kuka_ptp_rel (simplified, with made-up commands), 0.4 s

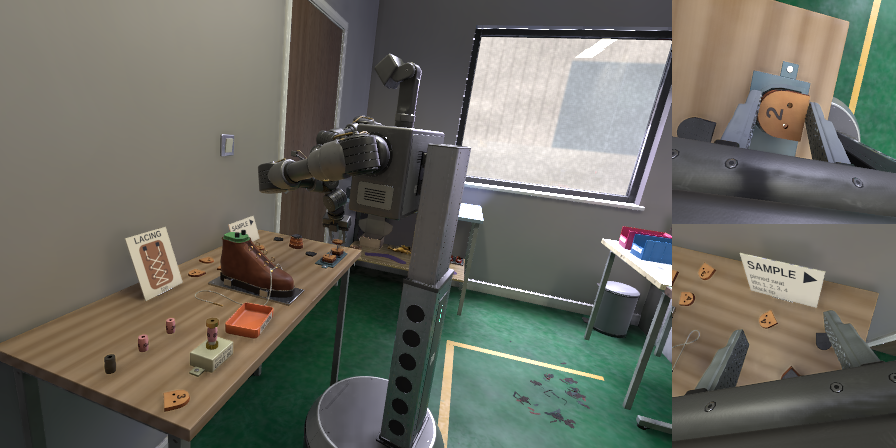R joints 104 29 -110 116 -42 -24 -50, 577 -71 257, 51 43 -74, 64 -76 0, 76. L joints 72 -4 -101 112 -63 -35 -64, 323 -127 77, 9 -44 -89, -98 -19 0, 45. Torso joints 805. Base. Camera -401 1191 544, 47 -84 -26, -85 -51 9

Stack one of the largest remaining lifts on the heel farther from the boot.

L: PTP_REL {A1 -1.86, A2 0.51, A3 -1.06, A4 -1.63, A5 2.05, A6 -0.96, A7 -3.16}
L: GRIP(43.2)
